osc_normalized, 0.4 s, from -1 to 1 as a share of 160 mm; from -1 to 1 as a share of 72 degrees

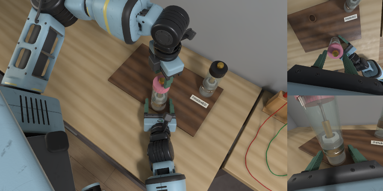R 486 296 38, 33 90 -26, 94 -35 0, 80. L 486 298 215, 0 0 -100, 11 -99 0, 50. Base. Camera 310 -16 774, 16 43 -89, 94 -33 1

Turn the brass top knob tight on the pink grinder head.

[-0.028, -0.086, 0.025, 0.000, 0.000, 0.000, -0.46, -0.135, -0.019, 0.320, 0.000, 0.000, 0.000, 0.08, 0.000, 0.000, 0.000]
